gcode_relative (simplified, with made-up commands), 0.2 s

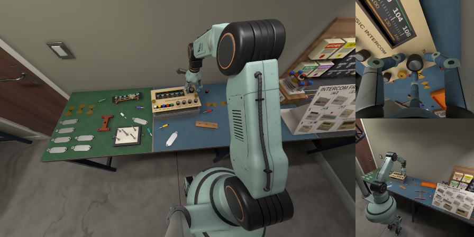R 580 66 134, -1 0 -100, 61 -79 -1, 47, tips 0 -31 146, 27 15 147, -28 16 146. Base. Head -5 60. Camera 35 204 713, 50 -4 -87, -9 -100 0

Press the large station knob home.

G91 G1 X0.6 Y-0.6 Z10.7 A0.0 B0.0 C0.0 S47.3
